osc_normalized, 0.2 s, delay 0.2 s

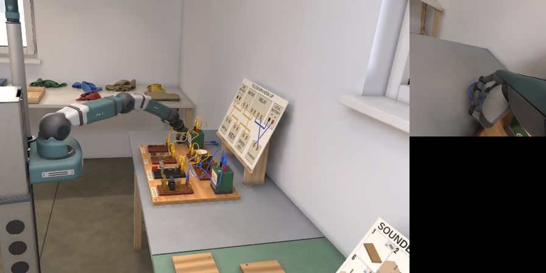R 743 414 3, -2 14 -99, 94 34 3, 0, tips 19 37 106, 23 49 108, 6 45 63. Base. Camera 38 -1443 755, 39 86 -33, 92 -39 7

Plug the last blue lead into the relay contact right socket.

[0.000, 0.000, 0.025, 0.000, 0.000, 0.000, 1.00, 0.000, 0.000, 0.000, 0.000, 0.000, 0.000, 0.000, 0.002, 0.010, 0.000, 0.000, 0.000]
